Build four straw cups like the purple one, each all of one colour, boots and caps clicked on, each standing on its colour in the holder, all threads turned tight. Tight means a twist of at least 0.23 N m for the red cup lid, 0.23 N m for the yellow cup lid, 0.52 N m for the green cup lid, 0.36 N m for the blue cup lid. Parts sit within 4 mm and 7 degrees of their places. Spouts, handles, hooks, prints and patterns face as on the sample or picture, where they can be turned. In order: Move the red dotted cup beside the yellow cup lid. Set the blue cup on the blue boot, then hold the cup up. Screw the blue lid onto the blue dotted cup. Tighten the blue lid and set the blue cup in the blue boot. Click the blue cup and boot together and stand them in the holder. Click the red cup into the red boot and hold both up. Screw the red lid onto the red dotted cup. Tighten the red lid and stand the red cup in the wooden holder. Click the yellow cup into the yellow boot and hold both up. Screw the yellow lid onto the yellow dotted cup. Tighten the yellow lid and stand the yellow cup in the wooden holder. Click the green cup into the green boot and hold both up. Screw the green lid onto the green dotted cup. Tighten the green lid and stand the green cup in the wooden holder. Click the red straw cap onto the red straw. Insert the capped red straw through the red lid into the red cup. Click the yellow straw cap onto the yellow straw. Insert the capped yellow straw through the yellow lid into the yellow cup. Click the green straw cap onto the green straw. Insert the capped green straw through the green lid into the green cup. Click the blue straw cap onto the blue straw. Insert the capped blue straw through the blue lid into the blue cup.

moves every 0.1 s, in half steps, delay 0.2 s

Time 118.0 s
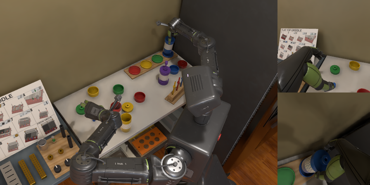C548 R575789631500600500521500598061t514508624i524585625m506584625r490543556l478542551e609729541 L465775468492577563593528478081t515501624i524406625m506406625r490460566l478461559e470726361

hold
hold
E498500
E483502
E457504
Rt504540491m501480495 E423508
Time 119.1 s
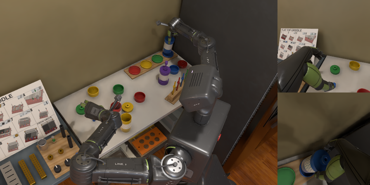C548 R575789631500600500521500598061t515508625i524585625m507583625r490543556l478542551e610730541 L465775468492577563593528478081t515501624i524406625m506406625r490460566l478461559e470726361

E368513
R501496496 E393511
E427508
hold
hold
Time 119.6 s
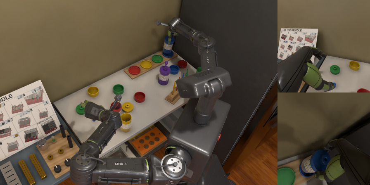C548 R575789631500600500521500598061t515508625i524585625m507583625r490543556l478542551e610730541 L465775468492577563593528478081t515501624i524406625m506406625r490460566l478461559e470726361

hold
hold
hold
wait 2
R505492481500494500500
R509490461501488498500
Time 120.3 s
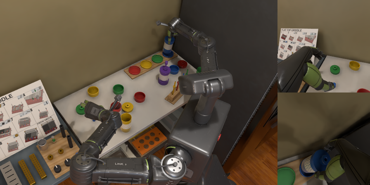C548 R575789631500600500521500598061t515508625i524585625m507583625r490543556l478542551e610730541 L465775468492577563593528478081t515501624i524406625m506406625r490460566l478461559e470726361

R516488436501478498500
R518486412501468496500
R521488394501462496500
R521492386502458494500
R522500390502460494500
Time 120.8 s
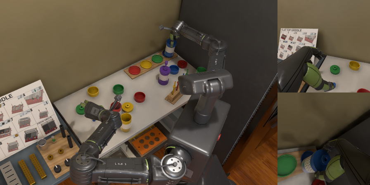C548 R578787616503600501502499600061t515508625i524585625m507583625r490543556l478542551e634735534 L465775468492577563593528478081t515501624i524406625m506406625r490460566l478461559e470726361

R519506401501464496500
R514510427499474498500
R508512455499482498500
R504508478
hold
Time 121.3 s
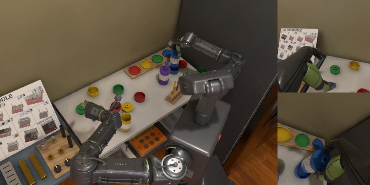C548 R583788592505600504472498596061t515508625i524585625m507583625r490543556l478542551e651744523 L465775468492577563593528478081t515501624i524406625m506406625r490460566l478461559e470726361

hold
R501496496
hold
R501500496e498510499
R503504497e498508499
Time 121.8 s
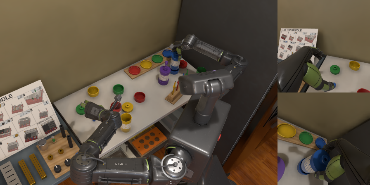C548 R583790590506600503470498595061t515508625i524585625m507583625r490543556l478542551e652744522 L465775468492577563593528478081t515501624i524406625m506406625r490460566l478461559e470726361

R503510497
R501516496
R501522496
R501524498
R501520498
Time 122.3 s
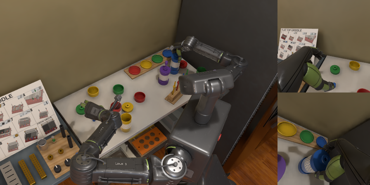C548 R583794590506600503470499595061t515508625i524585625m507583625r490543556l478542551e652745522 L465775468492577563593528478081t515501624i524406625m506406625r490460566l478461559e470726361

R501514498
R501506496
hold
hold
hold
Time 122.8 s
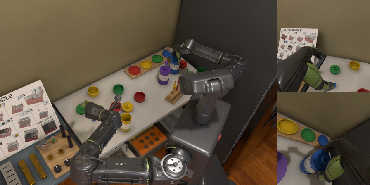C548 R583798590506600503470498595061t515508625i524585625m507583625r490543556l478542551e652745522 L465775468492577563593528478081t515501624i524406625m506406625r490460566l478461559e470726361

hold
R501498498
R501498498500498500500t502523498i498487499m500489498
Rt500502500i500499500m500499500
Rt500498500i500502500m500502500
Rt500497500i500504500m500504500
R503500497499502502500t500491499i500509500m500509500r500499502l500499501
R503500497498502508500t500484498i500514500m500517499r500498504l500498504
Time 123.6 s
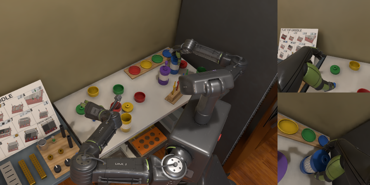C548 R583798590506600503469499595066t515505625i524587625m507586626r490543556l478542551e652745522 L465775468492577563593528478081t515501624i524406625m506406625r490460566l478461559e470726361

R504502499493500517500t500490500i500510500m500511500r501497505l501497504
R504506499491498525500t500496501i500503500r500499506l501499505
R506508500490500530500t500502501m499499500
R508510500489500532500t500503500r500500504l500500502e517526478
R509510498489500532500l500500502
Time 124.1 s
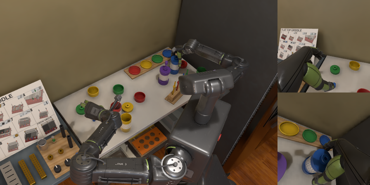C548 R583800590489599497469500595091t515493625i524598626m507599625r490541563l479539556e655747519 L465775468492577563593528478081t515501624i524406625m506406625r490460566l478461559e470726361

R507510498488500534500r500500502
R506512500491500533500r500500502l501500502
R504516499492500529500
R502522499493500525500
R501528498494500521500
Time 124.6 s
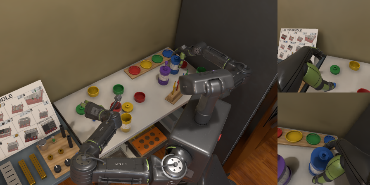C548 R584803590463592488469500595088t515495624i524598626m506598625r490541566l479539559e658754513 L465775468492577563593528478081t515501624i524406625m506406625r490460566l478461559e470726361

R501528496495500517500
R501520496497500512500
R499512496498500508500
hold
R501498498
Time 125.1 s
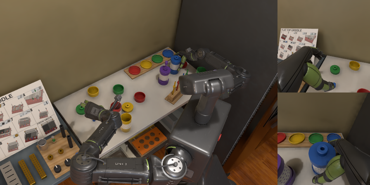C548 R583810590448584483469500595088t515495624i524598626m506598625r490540566l479539559e657759512 L465775468492577563593528478081t515501624i524406625m506406625r490460566l478461559e470726361

hold
hold
R501498498500498500500t500506500i500496500m500495500
hold
R501496496t500506500m500495500
R501496496t500506500i500497500m500495500
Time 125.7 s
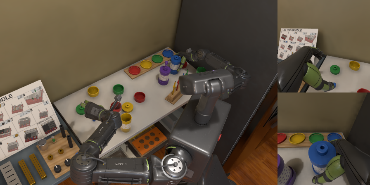C548 R583810590448584483469500595083t515498624i524596626m506596625r490540566l479539559e657760512 L465775468492577563593528478081t515501624i524406625m506406625r490460566l478461559e470726361

Rt500506500i500497500m500495500
Rt500506500i500497500m500495500
Rt500506500i500497500m500495500
R501496498500502500500t500505500i500497500m500495500
Rt500505500i500497500m500495500
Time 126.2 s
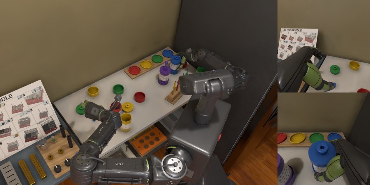C548 R583810590448584483469500595068t515507624i524591626m506588625r490540566l479539559e657760512 L465775468492577563593528478081t515501624i524406625m506406625r490460566l478461559e470726361

Rt500505500i500497500m500495500
Ri500496500m500495500
Rt500499500m501500500
Ri500491500
R501498496500498500500i500489500
Ri500489500
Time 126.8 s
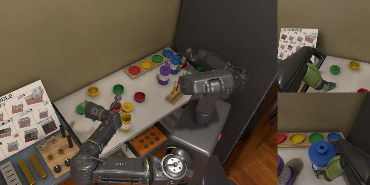C548 R583810590448584483469500595058t515511624i524585626m506583625r490540566l479539559e657759512 L465775468492577563593528478081t515501624i524406625m506406625r490460566l478461559e470726361

Rt501525497i499493499m499489498r500500498l500500499
R501498498500502500500t504549486i498484496m499478494r500500497l500500498
R502502499t507563472i497473492m499471490l500500497
R503506497t506559473i497470492r500500497
R505514495t506559472i497467491m499469489r500500497l501501498
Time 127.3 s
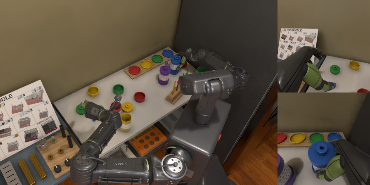C548 R583810590448584483469500595052t516514624i524581625m506581625r490540564l479539557e657759512 L465775468492577563593528478081t515501624i524406625m506406625r490460566l478461559e470726361

R507520496r500500497l501501498
R509524496t506559471r500500497l501501498e497516497
R509528496
R507528496t505558472i496468492r500500497l500500498
Rt503557473i496469492m499471490l500500498
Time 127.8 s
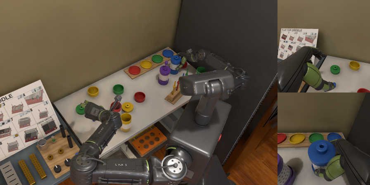C548 R584811590447583484469499595051t518515624i525581625m506581625r490540560l479540554e657761511 L465775467492577563593528478081t515501624i524406625m506406625r490460566l478461559e470726361

Rt503556474r500501497l500500498
R505526495
Rt502555475i496470492m500472491l500501499 L499500502
R504532493
R504536493r499501499
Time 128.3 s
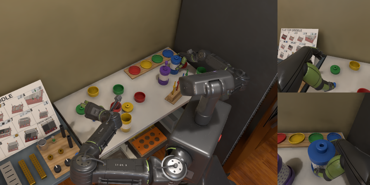C548 R584811590446583484469498595051t521515624i525581625m505580624r490541557l479540552e657762511 L465775467492577563593528478081t515501624i524406625m506406625r490460566l478461559e470726361

R505540491
R505544491
R505544491
R505542491t500557474i497469493r500501500
R502530492
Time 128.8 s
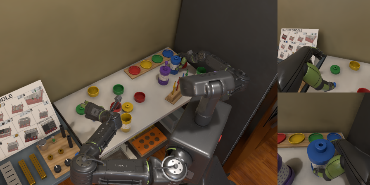C548 R584812590446583486469496595051t523514624i524581625m507580624r490542556l478541551e657762511 L465775467492577564593528478081t515501624i524406625m506406625r490460566l478461559e470726361

R502514492
R500496494
R497480495
R497466495
R497460497t502555475i496470493
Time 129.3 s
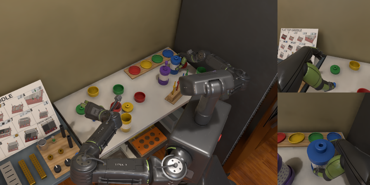C548 R584811590448584484469499595051t521515624i525581625m506580624r490543556l478541551e658760511 L465775468492577563593528478081t515501624i524406625m506406625r490460566l478461559e470726361

R499474496t502554476
hold
hold
hold
Rt503555475
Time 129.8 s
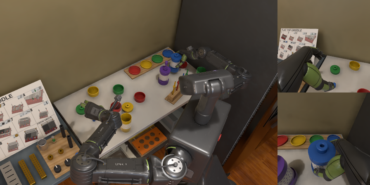C548 R583806589448584483469500595051t521515624i524581625m506580624r490543556l478541551e658758512 L465775468492577563593528478081t515501624i524406625m506406625r490460566l478461559e470726361

hold
R499492504500504500500
R497488518500510500500
R493480540502522499500e486486521
R488472565502536499500
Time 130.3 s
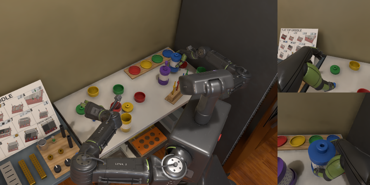C548 R583805592447584485473500596051t521515624i524581625m506580624r490543556l478541551e657757513 L465775468492577563593528478081t515501624i524406625m506406625r490460566l478461559e470726361

R484470587502548499500
R482474601502554499500
R482482603502556499500e428420571
R482496597504552499500e411418573
R481510576504542499500
